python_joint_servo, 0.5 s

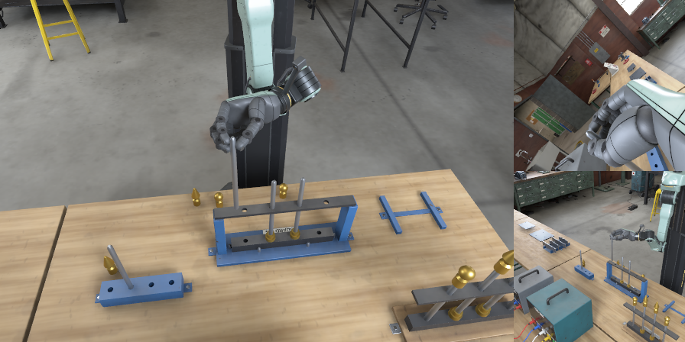R joints -28 6 129 -70 -77 129, 615 35 412, 99 -3 -10, -3 -100 -1, 7, tips 19 43 148, 31 69 149, 8 70 150, -14 51 67. Torso joints 749. Camera 1143 149 881, -69 -9 -72, -13 99 1
arm.servo_j([-0.489, 0.105, 2.251, -1.215, -1.350, 2.244])
arm.gripper.move(0.007)
arm.move_thumb(0.019, 0.043, 0.148)
arm.move_index(0.031, 0.069, 0.149)
arm.move_middle(0.008, 0.070, 0.150)
arm.move_ring(-0.014, 0.051, 0.067)
torso.move(0.749)

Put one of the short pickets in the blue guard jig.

arm.servo_j([-0.565, 0.060, 2.248, -1.294, -1.391, 2.309])
arm.gripper.move(0.000)
arm.move_thumb(0.021, 0.052, 0.146)
arm.move_index(0.030, 0.066, 0.148)
arm.move_middle(0.007, 0.065, 0.148)
